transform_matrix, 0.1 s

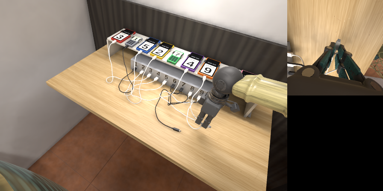R 568 -388 872, 1 0 -100, -88 47 0, 11. Camera 145 -172 1427, 68 7 -73, 16 -98 6
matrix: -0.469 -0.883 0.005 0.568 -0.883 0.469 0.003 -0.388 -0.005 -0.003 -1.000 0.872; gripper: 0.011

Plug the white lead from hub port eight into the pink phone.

matrix: -0.275 -0.961 0.004 0.573 -0.961 0.275 0.004 -0.405 -0.005 -0.003 -1.000 0.927; gripper: 0.006
